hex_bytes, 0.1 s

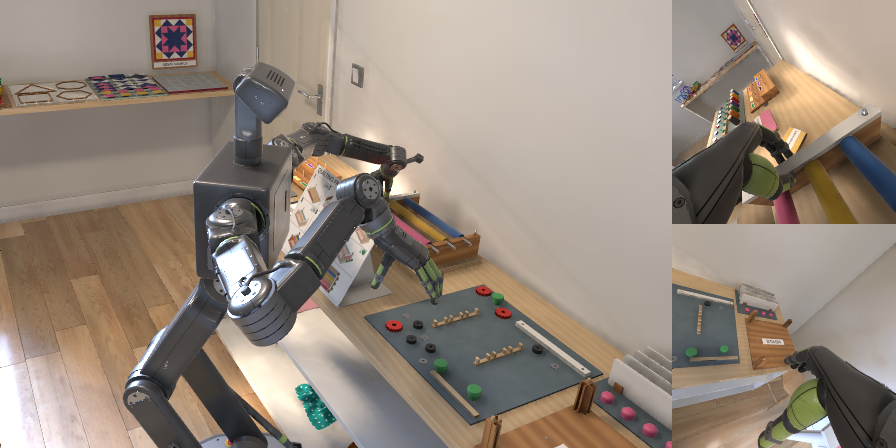R 175 686 1127, 0 100 0, 98 0 -20, 96, tips 15 -12 123, 21 106 124, 4 106 125, -13 107 122, -28 104 102. L 216 946 2154, 5 100 6, 45 3 -89, 17, tips 16 -32 125, 24 -64 125, 6 -63 125, -10 -43 56, -22 -42 51. Base. Camera 1857, 3 44 90, 100 -6 0

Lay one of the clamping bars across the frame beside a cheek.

800800800800800800000800800800800800800800800800800800800800800800800800800800800800C0C8008278028017DC8028017DC802800800800800800800800800800
